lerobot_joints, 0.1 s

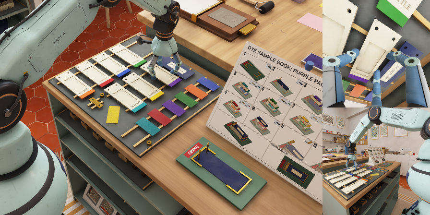R joints -8 58 67 -1 48 8, 620 88 30, 1 0 -100, 100 1 1, 64, tips 0 -51 146, 30 18 146, -28 18 147. Torso joints 303. Base. Camera -174 -639 880, 53 48 -70, 70 -72 3
{"j1.pos": -7.8, "j2.pos": 58.4, "j3.pos": 66.9, "j4.pos": -1.1, "j5.pos": 48.3, "j6.pos": 8.0, "grip.pos": 45, "thumb_x.pos": 0.0, "thumb_y.pos": -51.2, "thumb_z.pos": 146.4, "index_x.pos": 30.3, "index_y.pos": 17.6, "index_z.pos": 146.4, "middle_x.pos": -28.4, "middle_y.pos": 18.3, "middle_z.pos": 146.7, "t1.pos": 302.9, "forward.pos": 0.0, "left.pos": 0.0, "turn_left.pos": 0.0}

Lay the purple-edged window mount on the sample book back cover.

{"j1.pos": -7.8, "j2.pos": 56.6, "j3.pos": 67.6, "j4.pos": -1.1, "j5.pos": 49.6, "j6.pos": 7.9, "grip.pos": 35, "thumb_x.pos": 0.0, "thumb_y.pos": -39.5, "thumb_z.pos": 145.4, "index_x.pos": 28.9, "index_y.pos": 10.1, "index_z.pos": 145.0, "middle_x.pos": -27.5, "middle_y.pos": 11.2, "middle_z.pos": 145.5, "t1.pos": 302.9, "forward.pos": 0.0, "left.pos": 0.1, "turn_left.pos": 0.0}
